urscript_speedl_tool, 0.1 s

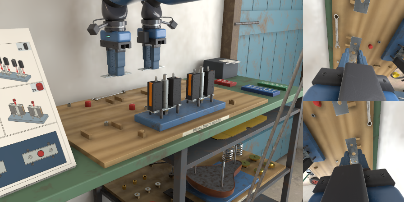R 0 194 1042, 1 100 0, -68 0 74, 28. L -109 195 935, 0 100 0, 67 0 -74, 28. Base. Camera 311, 0 30 95, 100 -1 0

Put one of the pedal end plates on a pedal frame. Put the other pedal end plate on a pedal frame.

speedl(in_tool([0.001, -0.167, -0.051, 0.00, 0.00, 0.00]), a=5) # right
rq_move(199) # right
speedl(in_tool([-0.007, 0.161, -0.052, 0.00, 0.00, 0.00]), a=5) # left
rq_move(199) # left
set_base([0.000, 0.000, 0.00])
